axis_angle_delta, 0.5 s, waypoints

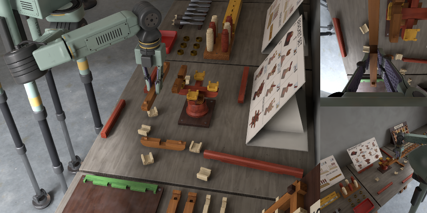R 596 -35 186, -1 0 -100, 96 28 -1, 19. Base. Camera 1242 -910 939, -46 64 -61, 84 53 -8

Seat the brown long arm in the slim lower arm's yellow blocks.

position: 6.6 8.9 1.6; rotation: 0.41 -0.18 0.89 0.5; gripper: 0.0
